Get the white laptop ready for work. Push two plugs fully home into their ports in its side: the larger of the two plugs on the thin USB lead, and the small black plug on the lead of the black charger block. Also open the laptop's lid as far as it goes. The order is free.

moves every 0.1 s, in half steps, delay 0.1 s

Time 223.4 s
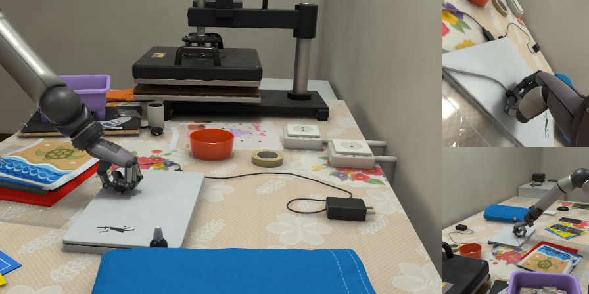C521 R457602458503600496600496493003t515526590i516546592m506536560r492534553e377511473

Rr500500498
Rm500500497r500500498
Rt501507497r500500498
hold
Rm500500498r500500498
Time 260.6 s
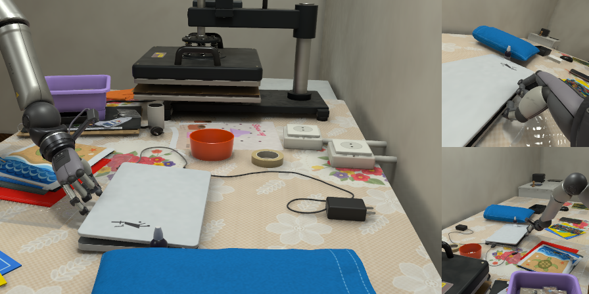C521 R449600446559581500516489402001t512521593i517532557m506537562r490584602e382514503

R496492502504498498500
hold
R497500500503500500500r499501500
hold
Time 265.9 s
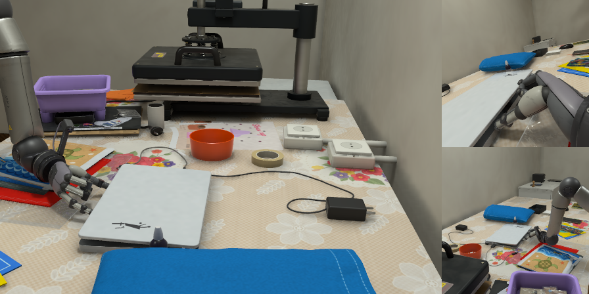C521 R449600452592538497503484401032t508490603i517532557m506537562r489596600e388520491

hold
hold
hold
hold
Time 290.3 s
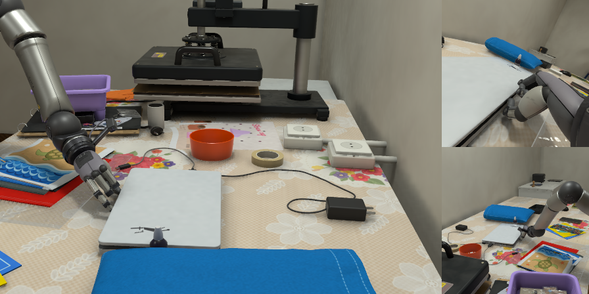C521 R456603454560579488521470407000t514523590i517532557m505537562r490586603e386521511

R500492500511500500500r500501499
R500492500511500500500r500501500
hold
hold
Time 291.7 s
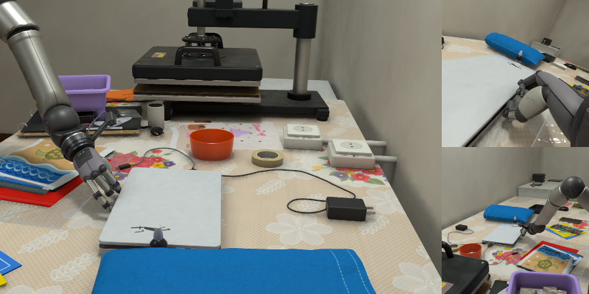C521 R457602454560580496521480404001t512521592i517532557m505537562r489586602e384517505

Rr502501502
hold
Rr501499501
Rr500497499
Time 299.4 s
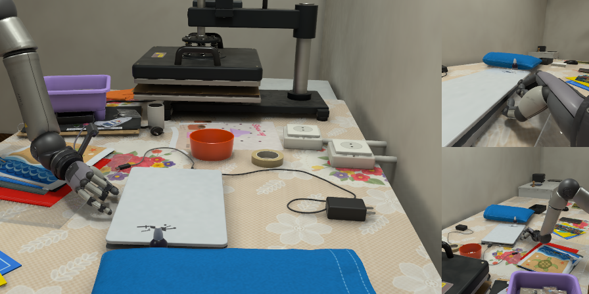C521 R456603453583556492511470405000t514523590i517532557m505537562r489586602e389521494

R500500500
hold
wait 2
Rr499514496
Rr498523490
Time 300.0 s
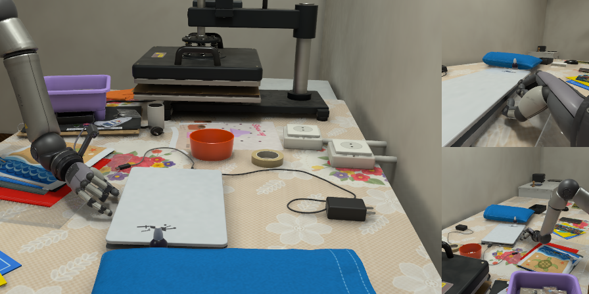C521 R456603453583556492511470405000t514523590i517532557m505537562r489586602e389521494

Rr497524487
Rr498518488
Rr498511492
hold
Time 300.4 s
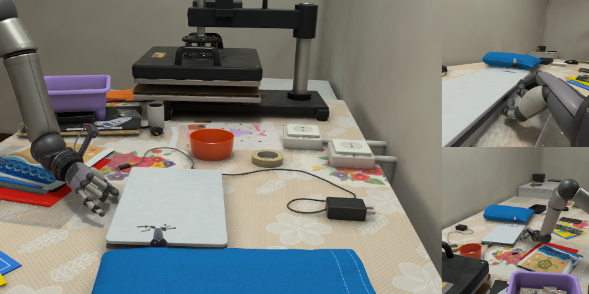C521 R456603453583556492511470405000t514523590i517532557m505537562r486615588e389521494

hold
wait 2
Rr502491507
hold
hold
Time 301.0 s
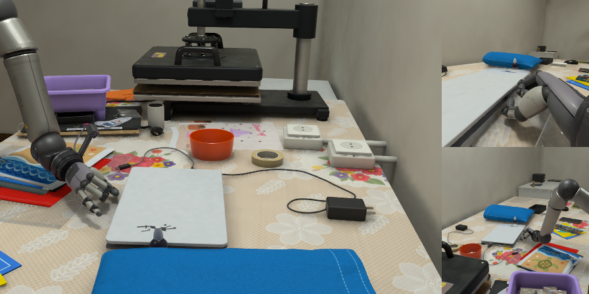C521 R456603453583556492511470405000t515523590i517532557m505537562r487613590e389521494

hold
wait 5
R500498500503496500500
R503500500506492500500
R504500501508490500500
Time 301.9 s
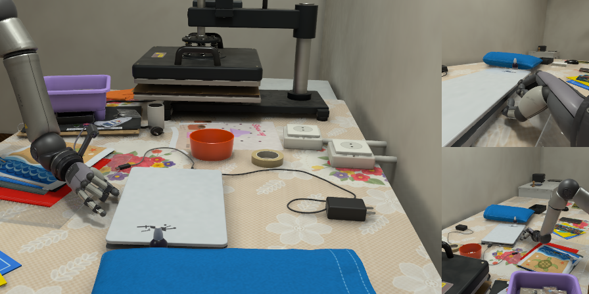C521 R456603453583556493512471405000t515523590i517532557m505537562r487609593e389521493

R507502501508488500500
R507500501506488500500
R507500501503490500500
R506498500
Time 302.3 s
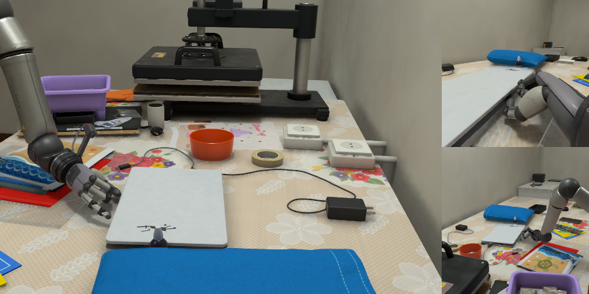C521 R457604453583556501518474405000t515523590i517532557m505537562r487609593e388520490

hold
hold
R499498501
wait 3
R501498501503498500500
R503496500
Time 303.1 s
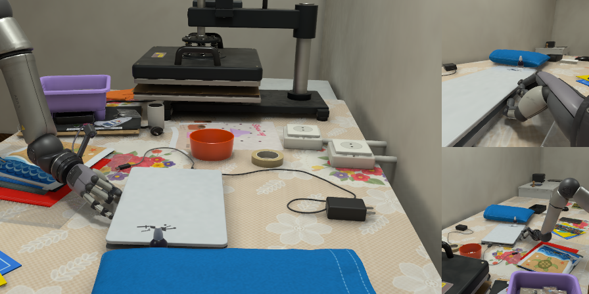C521 R458604453583556502520475405000t515523590i517532557m505537562r487609593e388520489

R503494500504498498500
R500494500506498497500
R499494501508500497500
R499494501508500497500
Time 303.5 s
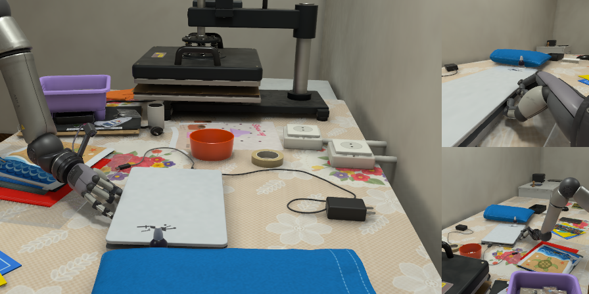C521 R458603453583555504521477405000t514523590i517532557m505537562r487609593e388520488

hold
R499494501
hold
hold
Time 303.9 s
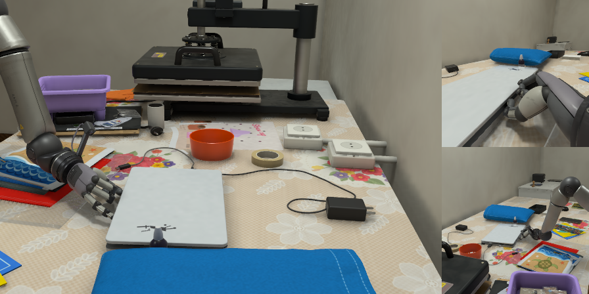C521 R458603453584554506520480404000t513523591i517532557m505537562r487609593e387519486

R499494501500498500500
R499492501503496500500
hold
hold
Rr499500501
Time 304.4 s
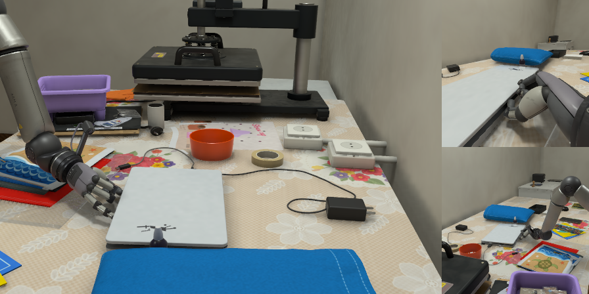C521 R458602453584554508522481404000t512523591i517532557m505537562r487609593e387519485

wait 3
Rr500499501
R499494501
hold
hold
R499492501501500499500
R499490501506500497500
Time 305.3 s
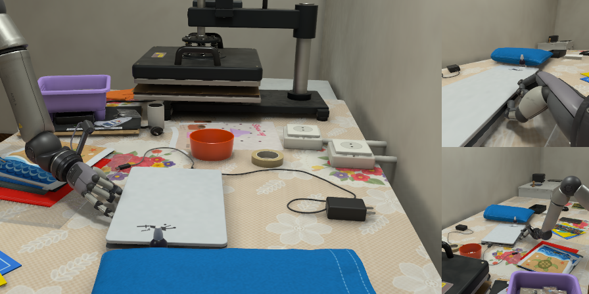C521 R458602453584554508522481404000t512522591i517532557m505537562r487609594e387519486

R499490501507500496500
R497490500510500495500
R497492500510500495500
R497492500508500497500
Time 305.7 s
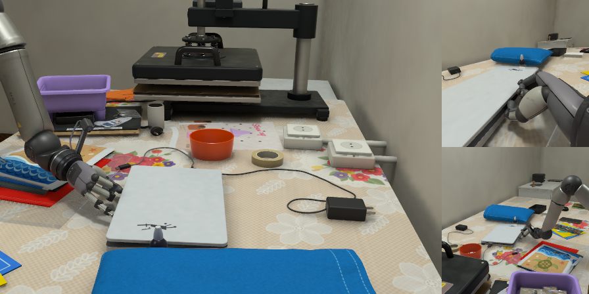C521 R459601453585552510521484404000t511522591i517532557m505537562r488610593e386518484

hold
R497492500504498498500
R499492501504498498500
hold
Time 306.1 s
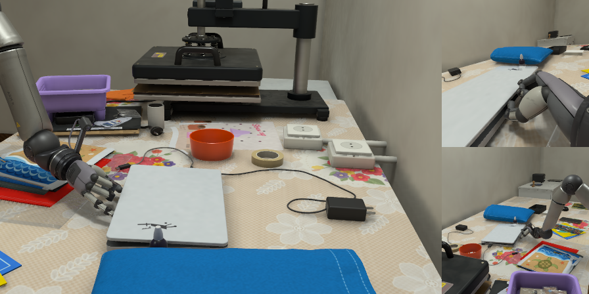C521 R459601453585551511521486403000t510522592i517532557m505537562r489610593e386517483

hold
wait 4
R499498501
hold
hold
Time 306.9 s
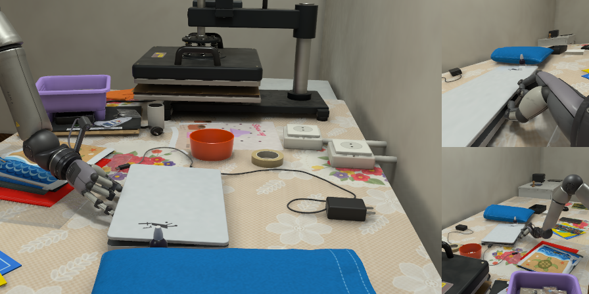C521 R459601453585551511521486403000t510522592i517532557m505537562r489610593e386517483

hold
R499496501504500498500
R499496501507498498500
R500496500508498497500
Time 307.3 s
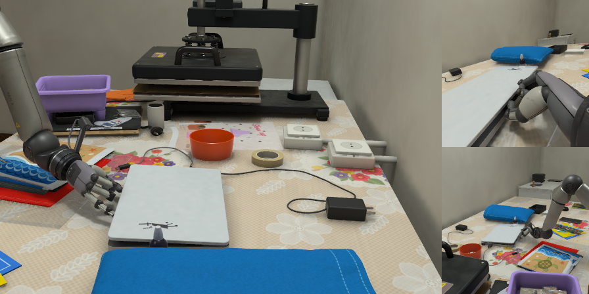C521 R459601453586550512521487403000t510522592i517532557m505537562r489610593e386517482

R499496499510498495500
R499494499511498494500
R499492499513498493500
hold
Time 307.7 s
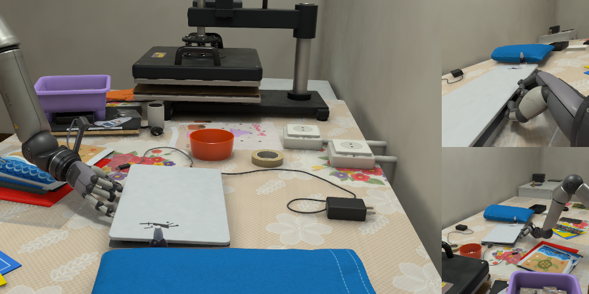C521 R459601453587548515522490403000t510522592i517532557m505537562r489610593e385517480

R499494501508500497500
hold
hold
R499496501503498500500
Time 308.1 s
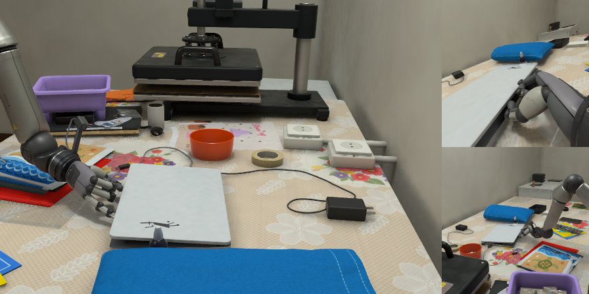C521 R459600453588546516521493403000t510522592i517532557m505537562r489611593e385517478

hold
Rr498498500
Rr496497500
R497496500500500500500r495497500
R496500502492498500500r494494502
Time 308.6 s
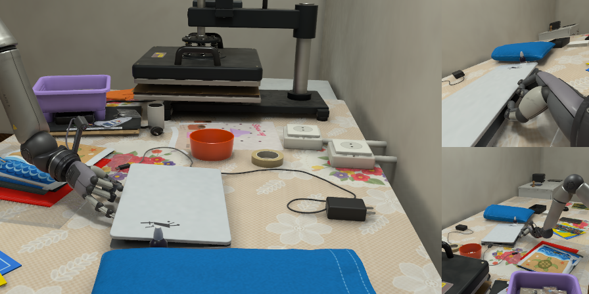C521 R459600453587546517522493403000t510522592i517532557m505537562r488610591e384517478

R496504502482498502500r494494504
R497508503472496504500r497495505
R499510501469496504500
R504508501476498502500r507504498
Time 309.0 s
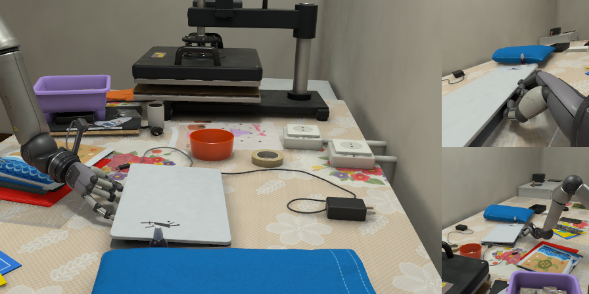C521 R459601453587547514523486404000t513522591i517532557m505537562r482606594e386519480

R509508503484500499500r513508495
R511504503494502497500r516509492
R507502501r505503498
Rr496498501
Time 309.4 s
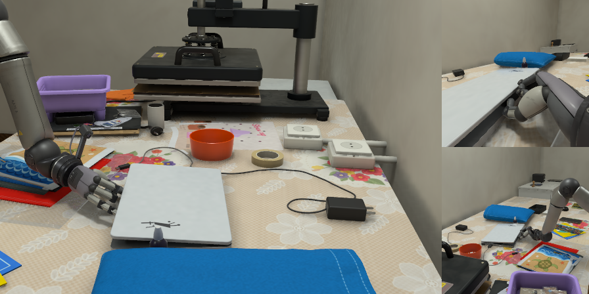C521 R460603453587549509523476406000t514523590i517532557m505537562r493613590e389522484

Rr491494504
Rr489491504
Rr496497502
Rr502502499
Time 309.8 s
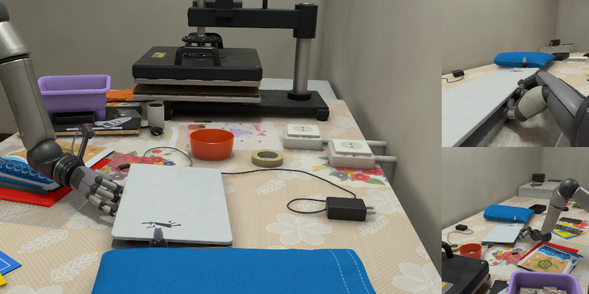C521 R461602453587549508522476406000t514523590i517532557m505537562r485607594e389522484

R501500501r506504498
R503500500r508505497
R503500500r502501499
Rr498499501
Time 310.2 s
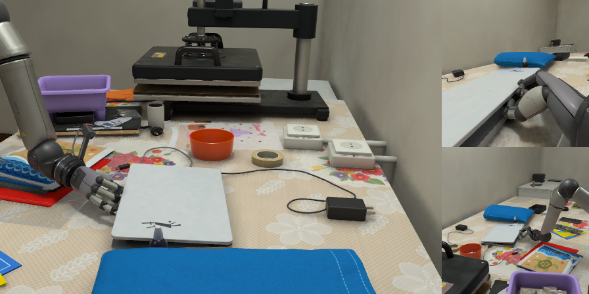C521 R461602453587549508523476406000t514523590i517532557m505537562r491612591e389522484

Rr496497502
Rr498499501
R499498501
hold
R499496501503502497500
R499492501517504491500
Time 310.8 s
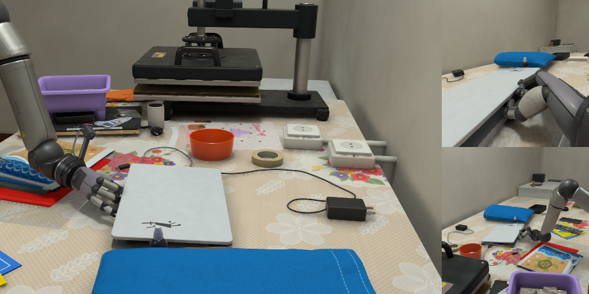C521 R461603453587549508523476406000t514523590i517532557m505537562r487610593e389522484

R501486501532506484500
R501480501543508478500
R504476501547512473500
R503472503547514470500r497498501
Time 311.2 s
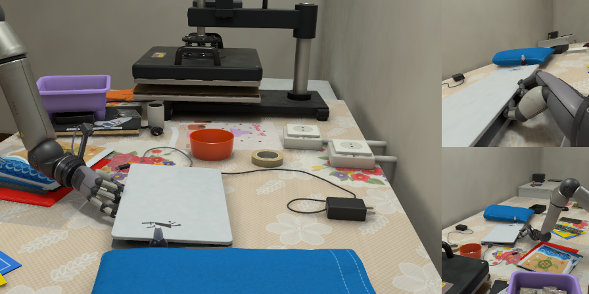C521 R462601453591539512518489402000t511522591i517532557m505537562r489611592e387521477

R503472503549516472500r494496502
R503470503547518476500r492493503
R503474503543518480500r490491504
R502482504531512488500r488491505
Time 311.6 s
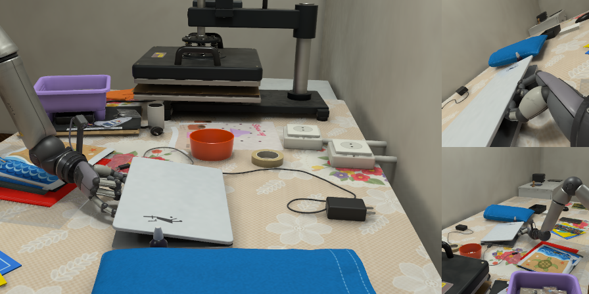C521 R462596453597522511509511401000t510522591i517532557m505537562r489609592e384520471

R500490503
hold
hold
hold
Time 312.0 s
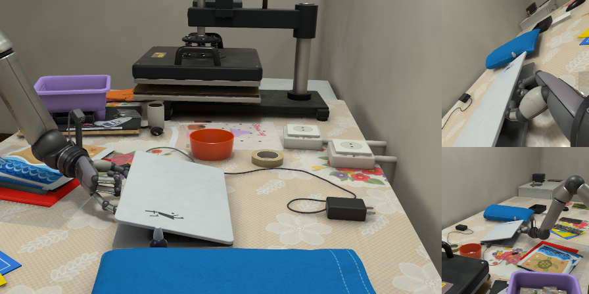C521 R463594453598517509506519402000t510522591i517532557m505537562r487605595e384520470

R501504501496500504500r500507496
R501508501486500506500r500511493
R501512499476500508500r500512491
R503512500472500509500r498511491
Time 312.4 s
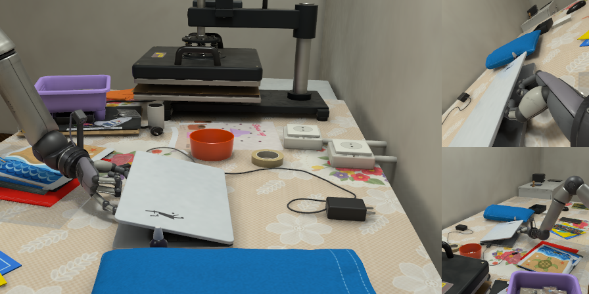C521 R463595453598520508506513401000t514523590i517532557m505537562r489613590e385520472

R508510500473498508500r496505496
R514510502478498506500r497497502
R517508502485500505500r500492506
Rr501492506
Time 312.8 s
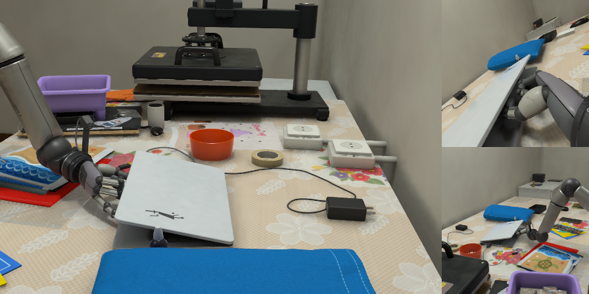C521 R464597453597525506506501400000t514523590i517532557m505537562r486616588e387522475

Rr502487508
Rr502484509
Rr501485508
R501498501r499494503
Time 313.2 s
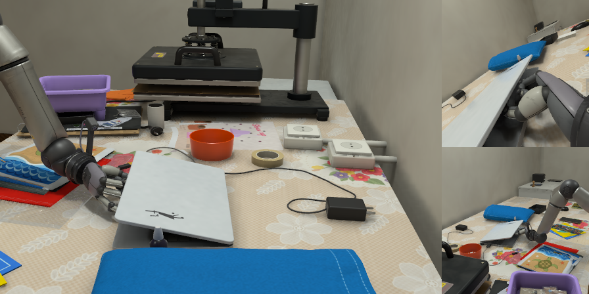C521 R466598453596526505505499400000t514523590i517532557m505537562r489601597e389524476

R507496501497500500500r497507497
R513496501494502500500r495516491
Rr494520486
R507496501i500499501r495519482
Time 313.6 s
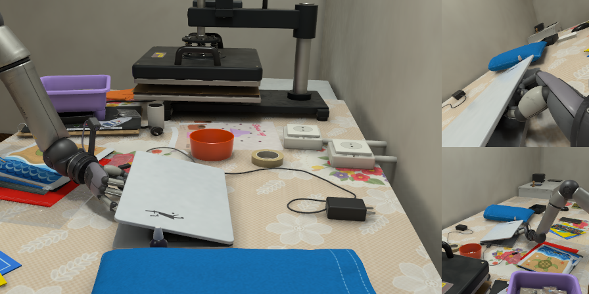C521 R467598453596526504505497400000t514523590i517532557m505537562r486609594e389524477

Rr497513486
Rr500503496
hold
Ri499501500
Ri499502500r501498503
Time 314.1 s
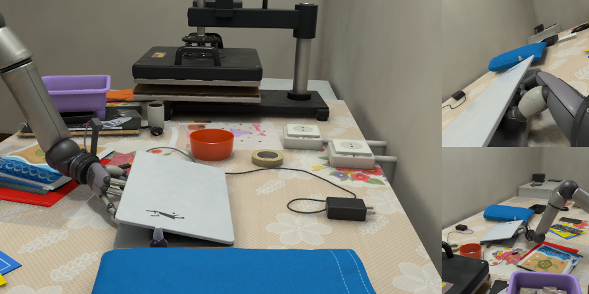C521 R467598453597526503504497400000t515523590i517531558m505537562r484622581e389525477

Ri499503499r503490510
Rr503489510
Ri500501500r502491508
Ri501499501
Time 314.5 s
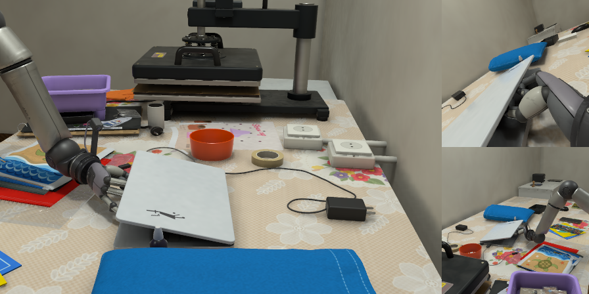C521 R468598453597526503504497400000t515524590i516533557m505537562r486614590e389525477

Ri502497502
Ri502496502
hold
Ri499499500
Ri498501498
Ri496504497
Ri497505496
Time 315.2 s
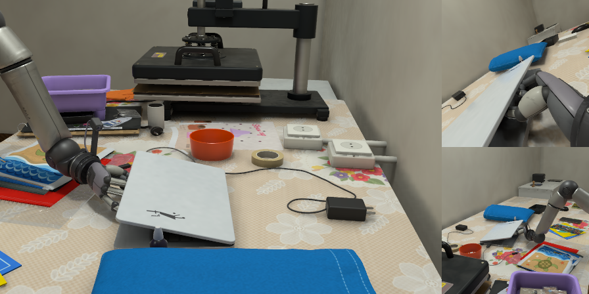C521 R468598453597526504505497400000t515523590i518530558m505537562r487610593e389525477

Ri498505498
Ri500503500
Ri502500503r500499500
R497494500501500501500i503496506
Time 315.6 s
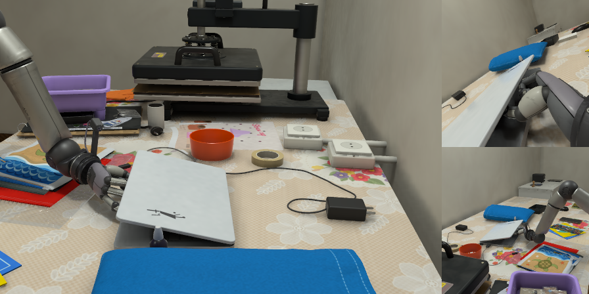C521 R468598453597526504505497400000t515523590i515535555m505537562r487610593e389525477

R497490500510500498500i504496506
R497484500520502497500i504496505
R497482500527504495500i503496503
R499480501529506492500i499498498r500501500
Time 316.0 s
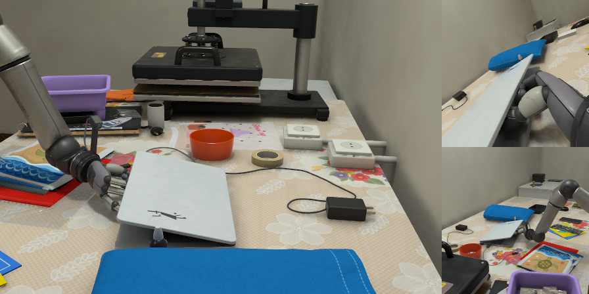C521 R468597453597524505504503400000t515523590i520530562m505537562r487609593e389524476

R499480504532508489500i495501493
R499480504534512488500i495503492r497500501
R500480506535514489500i495504494r494498502
R500478506537514496500i496506496r491497503
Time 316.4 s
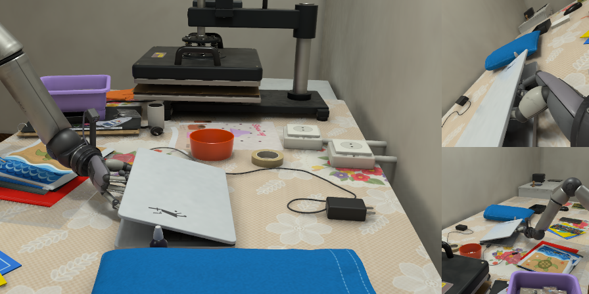C521 R468594453598518503500519402000t512524590i516531555m505537562r490611592e386522472

R503478506537510502500i499506499r489495502
R504478507536508506500i502500502r489495501
R504482507536506509500i503497504r489499498e479474502
R504484507534504508500r491500497e483474515
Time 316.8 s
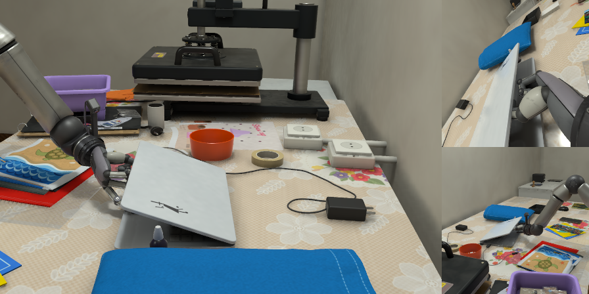C521 R469591454598518500494536407000t510524590i515535555m505537562r486606595e383519470

R503488506527502506500
hold
hold
hold
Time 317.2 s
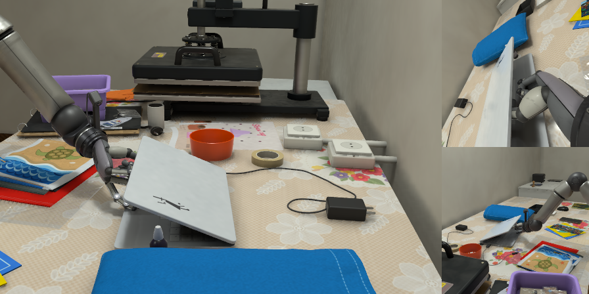C521 R469590454598521502492546412000t510525590i516533557m505537562r485606593e381516472

hold
R501494501513506504500e500494514
R504492504523510508500e499486530
R507488507530512509500e495484531
R509488508536510509500e491484521
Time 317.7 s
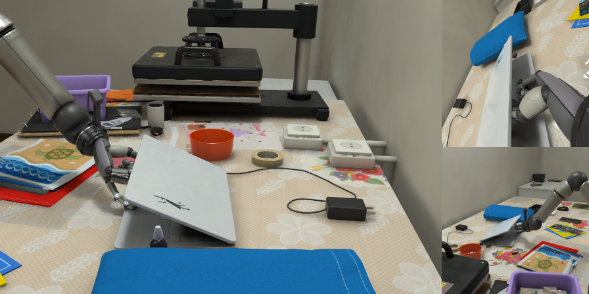C521 R470589455598522500489549414000t510525590i516533557m505537562r485606593e381514474

R507486507537508510500e489486512
R506488508538508509500
R507488510538508509500
R507488513538508509500
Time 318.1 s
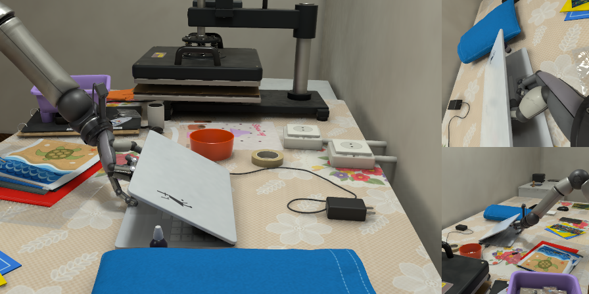C521 R471588455596527500482562424000t510526589i516533557m505537562r485605593e379512477

R507490513537508507500
R506490511536508506500
R505492510536508506500e490504458
R503494508531506505500
